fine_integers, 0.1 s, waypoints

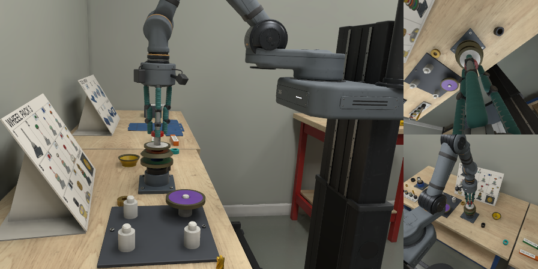R 514 -70 178, 0 0 -100, 0 -100 0, 35. Base. Camera 535 909 403, -15 -96 -23, -99 15 4
51364,-6985,17768,31397,54,-14,3504,0,0,0

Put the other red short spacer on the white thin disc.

51364,-6985,15368,31394,-32,36,2449,1,74,2
